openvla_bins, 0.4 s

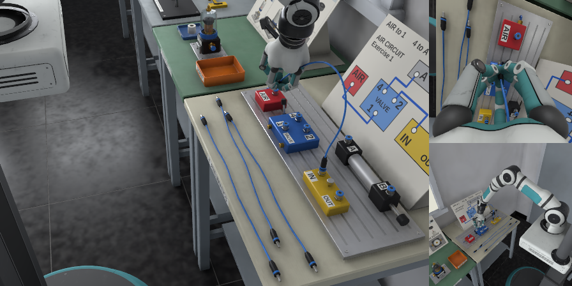R 163 -154 1171, -7 52 85, 92 36 -14, 7, tips 0 -11 143, 10 -3 143, 7 8 143, -9 8 144, -10 -4 143. Base. Camera 771, 0 -77 -64

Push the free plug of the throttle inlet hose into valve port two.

147 143 110 83 128 89 45 128 128 128 128 128 128 128 128 128 128 128 128 128 128 128 128 128 128
